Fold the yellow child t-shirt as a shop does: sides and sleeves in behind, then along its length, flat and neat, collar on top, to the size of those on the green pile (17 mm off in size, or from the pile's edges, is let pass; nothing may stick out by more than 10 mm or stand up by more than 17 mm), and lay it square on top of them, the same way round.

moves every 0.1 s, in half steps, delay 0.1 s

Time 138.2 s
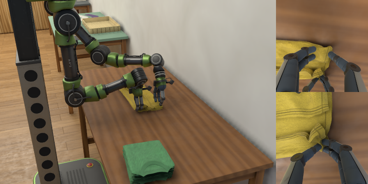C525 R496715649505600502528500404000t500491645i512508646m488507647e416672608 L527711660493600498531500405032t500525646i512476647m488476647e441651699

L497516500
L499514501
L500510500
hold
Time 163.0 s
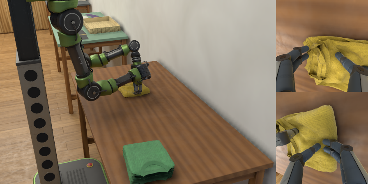C525 R493714704489594532529534410005t500488645i512510646m488510646e433670620 L493710735494598519532520408070t500544645i512457647m488457646e409668720

Rm500502501
hold
hold
Ri500502501
hold
Ri500503501
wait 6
Lt500500501
hold
Ri500503500
hold
hold
Lt500500499
Ri500502501
hold
Rm500502500
hold
Ri500502502
Rm500502501
hold
hold
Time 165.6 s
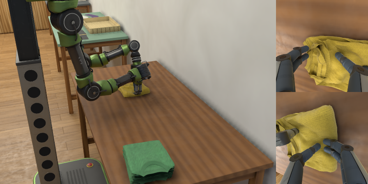C525 R493714704489594532529534410006t500488645i512511647m488511646e433670620 L493710735494598519532520408070t500544645i512457647m488457646e409668720

L497502503
L496502507
L495502511
L495502514
L493502516
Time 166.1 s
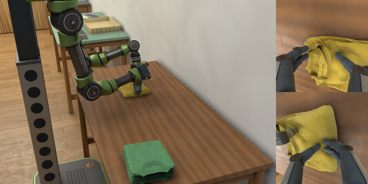C525 R493714704489594532529534410006t500488645i512511647m488511646e433670620 L493711736494598519532520407070t500544645i512457647m488457646e408668720

Ri500502500 L492502517
L491502519
Rm500501501 L492502520t500499501
L491502522
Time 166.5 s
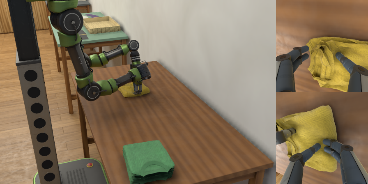C525 R493714704489594532529534410006t500488645i512510646m488511646e433670620 L492711739494598519532520407071t500546645i512457647m488457646e408669721

Ri500503501 L491502524t500498501
L489502526t500496500
L488502527t500495500
L488502530t500494500
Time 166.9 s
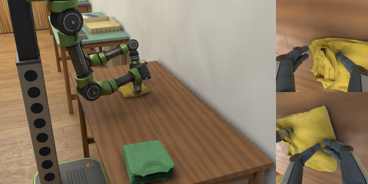C525 R493714704489594532529534411005t500488645i512510646m488510647e433670620 L491711742494598519532520407073t500548646i512457647m488457646e408669722

Rm500503501 L487502532t500494500
L487502532t500493500
Ri500504502 L487502532t500492500
Rm500504502 L487502532
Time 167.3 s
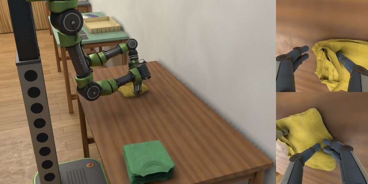C525 R493714704489594532529534411005t500488645i512511646m488509646e433670620 L489711747494598518532519407072t500547646i512457647m488457646e407669723

Rm500505502 L488502533t500492500
Rm500506502 L488502533
L488502533t500492499
Ri500500499m500507502 L488500530
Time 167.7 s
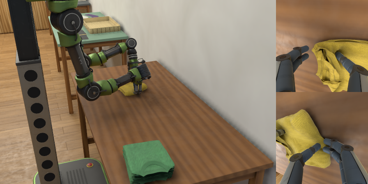C525 R493714703489594532529534410008t500488645i512514648m488512647e433670620 L487712752494598519532520407067t500541645i512457647m488457646e407669724

R500498500501500499500i500498499m500500499 L488500527
Rm500497499 L488498524t500499500
L489496523503500500500t500501500
L492492520t500502501
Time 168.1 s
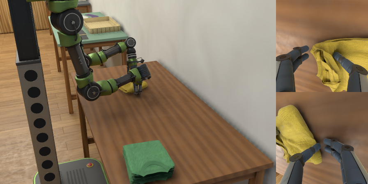C525 R493714704489594532529534411007t500488645i512512647m488513647e433670620 L485712756494598519532520407064t500539645i512457647m488457646e407668725

Ri500499500 L493490516t500503501
L495488511t500503501
L493486507t500502500
L493482504t500502500
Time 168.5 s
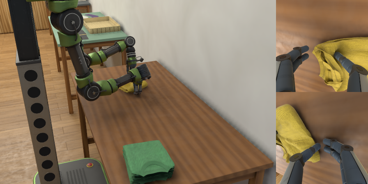C525 R493714704490594532529534411006t500488645i512511647m488511647e433670620 L485710759494598520532521408068t500543646i512457647m488457646e407668726

L493480502t500502500
L494478500t500501500
L494480500
hold
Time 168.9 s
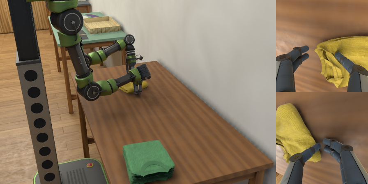C525 R493714704490594532529534411006t500488645i512511647m488511647e433670620 L484707760494598520532521408070t500544646i512457647m488457646e407668726

L497492500
L499496499
hold
hold
hold
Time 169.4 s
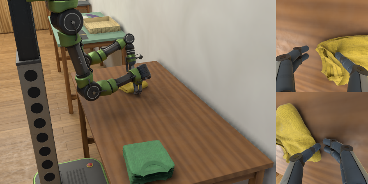C525 R493714704490594532529534411006t500488645i512511647m488511647e433670620 L484706760494598520532521408070t500544646i512457647m488457646e407668726

R497492500500498500500
R497484500500496500500 L499498499500498500500
R497476500501494501500 L497500500500496500500
R499472499501494501500
R499472499503494500500 L496500499500496500500
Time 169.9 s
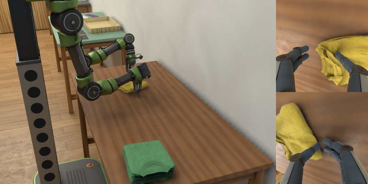C525 R492712704488594532531534411006t500488645i512511647m488511647e434670620 L483706760494598520533521408070t500544646i512457647m488457646e407668726

R499472501503492500500 L496500499500494500500
R499474504503490500500 L496498499500494500500
R502476513503488503500 L496498499500494500500
R507478531503486503500 L496498499500494500500
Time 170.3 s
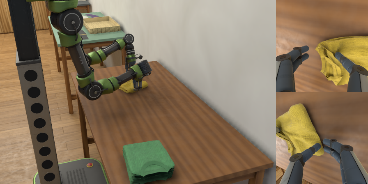C525 R493707704487593533535536413006t500488645i512511647m488511647e435670621 L483706760493598520536521409070t500544646i512457647m488457646e406668726

R512480555506482503500 L496500499500494500500
R515482575506480503500 L496500499500492500500
R513486586506480503500 L496500499500492500500
R507492583506482503500 L496500499500492500500
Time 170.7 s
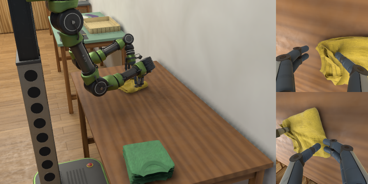C525 R494704713482592534543538418006t500488645i512511647m488511647e442667627 L482706760492598519539521410070t500544646i512457647m488457646e406669726

R498498572506484503500 L494500500500494500500
R490506560504486501500 L494500500500494500500
R484512549504486501500 L494498497500494500500
R484516537503488500500 L494498497500492500500
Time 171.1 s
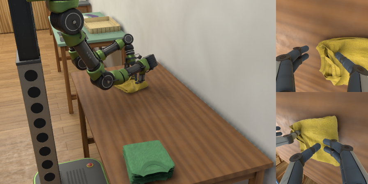C525 R494705726477591534550541424006t500488645i512511647m488511647e450662637 L482707760491598519543521412070t500544646i512457647m488457646e405669725

R488520524503492500500 L496498499500492500500
R490526513 L496500499500492500500
R495530506 L496500499500494500500
R497528500 L496500499500494500500
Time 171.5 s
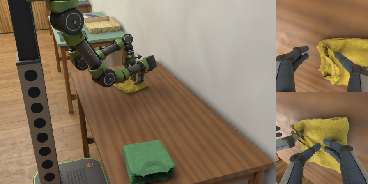C525 R492708730476591534553542426006t500488645i512511647m488511647e451661639 L481707760490598518546521414070t500544646i512457647m488457646e405669725

R499526499500500500500
R499522499 L496498499500494500500
R499518499
R499514499 L496500499500496500500
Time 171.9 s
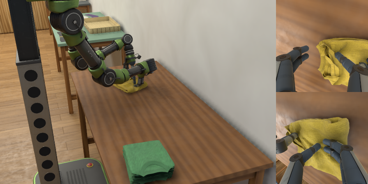C525 R492713730476591534553542426005t500488645i512510646m488510646e452660640 L481707760490598518549521415070t500544646i512457647m488457646e404669725

R497512497 L496500499500496500500
R497510497i500503501 L496500502
Rm500503501 L495500506
Ri500505502 L493500510500498500500
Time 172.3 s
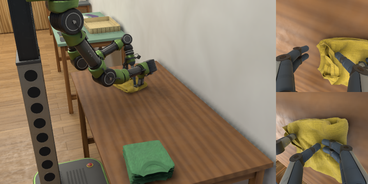C525 R492713730476591534553542426003t500488645i512508645m488508646e452660640 L480707760489598518551521416070t500544646i512457647m488457646e404669725

Rm500504502 L490500513
Ri500506502m500505502 L488500516500496500500
Ri500507503m500506502 L486500517
L486502517501496499500
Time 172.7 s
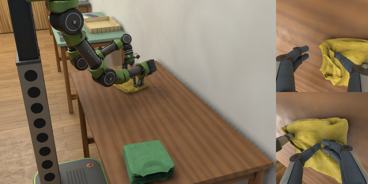C525 R492713730476591534553542426003t500488645i512508645m488509646e452660640 L479707763489598517552520417070t500544646i512457647m488457646e403669725

Ri500508503m500506502 L485502519
Rm500507502 L484504520501496501500
Ri500509504m500507503 L482504522501496501500
L484504523
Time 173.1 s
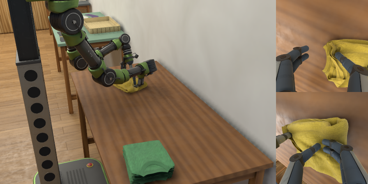C525 R492713730476591534553542426004t500488645i512509645m488509646e452660640 L477708766489598518553521418070t500544646i512457647m488457646e402669726

Ri500509504m500507503 L482504525500496500500
Ri500510504 L482504525500496500500
Rm500507503 L481504526500496500500t500497500
Rm500508503 L480502528t500495500
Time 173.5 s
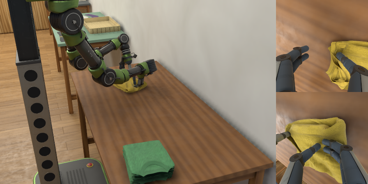C525 R492713730476591535553542426004t500488645i512509646m488510646e452660640 L474708769488598517555521419074t500548646i512457647m488457646e402669726

Ri500511504 L480500530t500493500
Ri500512504 L480498528t500491500
Ri500513504 L481494526t500488500
Ri500514504m500509503 L484490517t500486500
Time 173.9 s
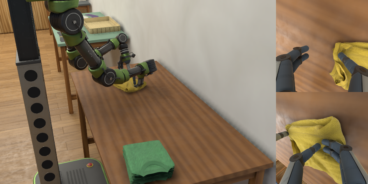C525 R492713730476591535553542426003t500488645i512508646m488509646e452660640 L471709773488598516555520419078t500552645i512457647m488457646e401669727

Ri500515504 L486486512t500484500
Rm500510504 L487482507t500483499
Ri500515504m500510504 L490478505
Rm500510503 L494476500t500501500
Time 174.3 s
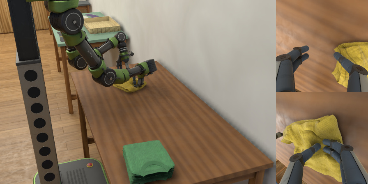C525 R492713730476591535553542426005t500488645i512511646m488510646e452660640 L469707776488598517556521420064t500538645i512457647m488457646e401669728

Ri500513504m500510503 L497476497t500507501
hold
L499490499
Lt500502500
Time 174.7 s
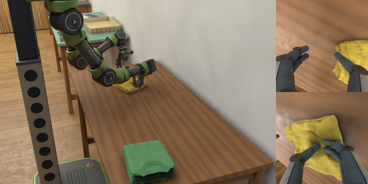C525 R492713730476591535553542426006t500488645i512511646m488511647e452660640 L468703776488598517556521420069t500543646i512457647m488457646e401669728

hold
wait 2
Ri500512505 L498494490499498499500t500493500i500507500m500507500
Rm500510503 L497490480497498497500t500488500i500512500m500512500
L495488470496500496500t500488500i500512500m500512500
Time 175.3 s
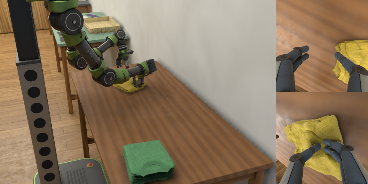C525 R492713730476591535553542426006t500488645i512511647m488511647e452660640 L468703775488598517556520420064t500541646i512460647m488460647e401669728

R498508493 L493486466493500496500t500488500i500512500m500512500
Ri500513504 L492484459493500496500t500495500i500504500m500504500
R498506496 L490484455491500495500t500491498i500507499m500507499
L490484449491500495500t500497500i500503500m500503500
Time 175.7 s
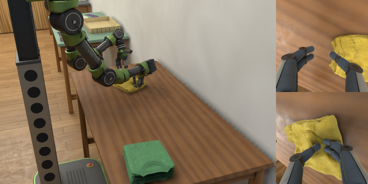C525 R492713730476591535553542426006t500488645i512511647m488512647e452660640 L467701770491599513557516419041t500529646i512471647m488471647e399670726

Ri500513503 L487486444491500495500t500496500i500505500m500505500
L487490438490500493500t500496500i500503500m500503500
Rm500508502 L487496435490500493500t500482494i500514496m500514496
Rm500507502 L487502432490500493500t500496499i500504499m500503499
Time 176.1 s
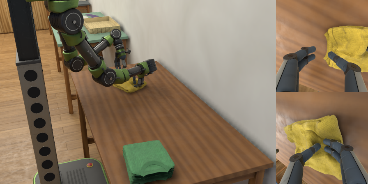C525 R492713730476591535553542426007t500488645i512512647m488512647e452660640 L466699761494599508557510419030t500523645i512476646m488476646e395671722

Ri500511503 L487504432491500495500t500503501i500499501m500499501
L487506435491500495500m500495502
Rm500506502 L488508440491500495500t500506502
Ri500510503 L490508447
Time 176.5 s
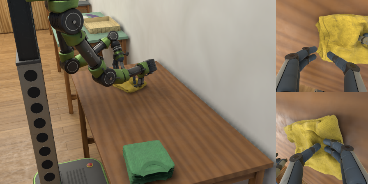C525 R492713730476591535553542426007t500488645i512512647m488513647e452660640 L464700750497600503557504418027t500522645i512478647m488478646e389672717

Rm500505502 L490506455494500495500
L493504469
hold
Rm500505502 L498500493
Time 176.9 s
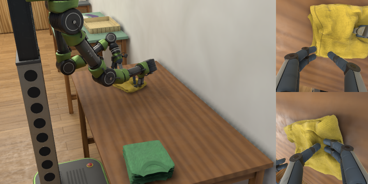C525 R492713730476591535553542426007t500488645i512512647m488512647e452660640 L462701744500600501557500418029t500524645i512477647m488478646e384672714

Ri500509503
Rm500504502
hold
Rt500491500i500518502m500514501 L497502497
Rt500485500i500527500m500523500 L493508493500498500500
Ri500530500m500525500 L491514489500494500500
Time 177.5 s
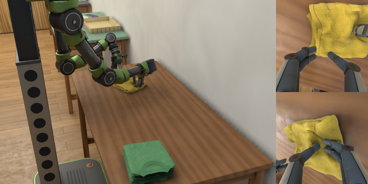C525 R492713730476591535553542426012t500484646i512513646m488513647e452660640 L462701743500600500557500418029t500524645i512477647m488478646e383672714

Ri500529500m500524500 L488522486500492500500
R498506493i500525501m500521501 L490528485500492500500
R498504493i500522501m500518501 L491534486500494500500
R498500493t500502499i500514502m500511501 L495538490500494500500
